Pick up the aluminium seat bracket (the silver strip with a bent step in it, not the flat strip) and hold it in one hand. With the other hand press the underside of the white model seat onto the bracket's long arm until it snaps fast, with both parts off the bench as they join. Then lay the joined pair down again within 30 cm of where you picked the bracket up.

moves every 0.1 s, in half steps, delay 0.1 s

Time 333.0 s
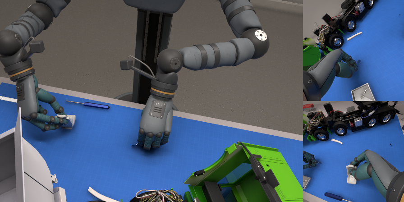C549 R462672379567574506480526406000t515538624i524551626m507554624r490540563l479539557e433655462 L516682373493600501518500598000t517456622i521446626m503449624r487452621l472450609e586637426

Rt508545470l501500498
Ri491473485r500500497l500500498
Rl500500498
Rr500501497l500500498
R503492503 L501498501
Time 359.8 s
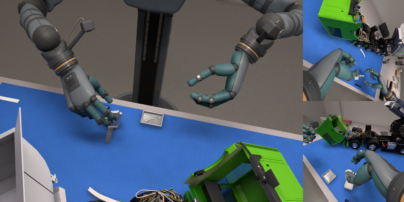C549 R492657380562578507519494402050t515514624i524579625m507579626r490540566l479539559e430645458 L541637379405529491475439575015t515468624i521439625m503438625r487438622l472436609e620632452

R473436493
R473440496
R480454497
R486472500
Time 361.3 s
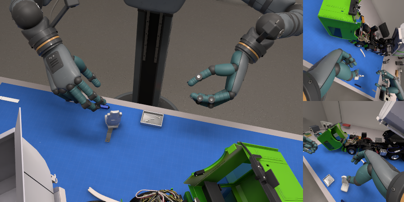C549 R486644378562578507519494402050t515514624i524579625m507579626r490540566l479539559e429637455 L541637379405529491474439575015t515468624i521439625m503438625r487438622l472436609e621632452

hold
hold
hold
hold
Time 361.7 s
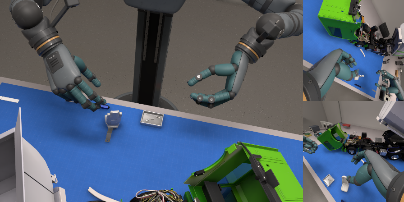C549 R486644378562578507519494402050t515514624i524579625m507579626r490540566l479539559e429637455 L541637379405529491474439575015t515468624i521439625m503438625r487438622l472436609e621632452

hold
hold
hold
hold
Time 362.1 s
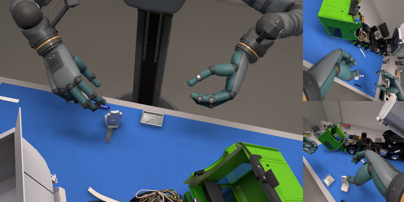C549 R486644378562578507519494402050t515514624i524579625m507579626r490540566l479539559e429637455 L541637379405529491474439575015t515468624i521439625m503438625r487438622l472436609e621632452

done
